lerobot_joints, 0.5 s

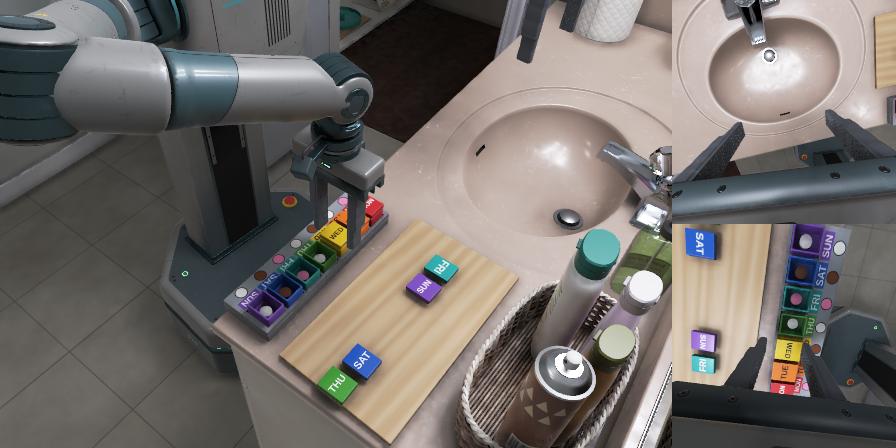R joints 117 37 -119 123 -78 69 -17, 494 -168 77, 0 0 -100, -99 -10 0, 54. L joints 114 49 -91 106 110 -102 58, 550 283 243, 0 0 -100, 0 -100 0, 128. Torso joints 585. Camera 899 -579 726, -47 48 -74, 71 70 0
{"right_j1.pos": 117.2, "right_j2.pos": 36.8, "right_j3.pos": -118.5, "right_j4.pos": 123.4, "right_j5.pos": -77.5, "right_j6.pos": 69.3, "right_j7.pos": -17.0, "right_grip.pos": 42, "left_j1.pos": 114.2, "left_j2.pos": 49.4, "left_j3.pos": -91.3, "left_j4.pos": 105.7, "left_j5.pos": 109.9, "left_j6.pos": -102.0, "left_j7.pos": 58.3, "left_grip.pos": 100, "t1.pos": 584.5}

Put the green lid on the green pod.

{"right_j1.pos": 116.1, "right_j2.pos": 43.5, "right_j3.pos": -119.9, "right_j4.pos": 106.6, "right_j5.pos": -74.9, "right_j6.pos": 74.5, "right_j7.pos": -39.9, "right_grip.pos": 45, "left_j1.pos": 114.3, "left_j2.pos": 49.4, "left_j3.pos": -91.3, "left_j4.pos": 105.7, "left_j5.pos": 110.0, "left_j6.pos": -102.0, "left_j7.pos": 58.3, "left_grip.pos": 100, "t1.pos": 583.9}
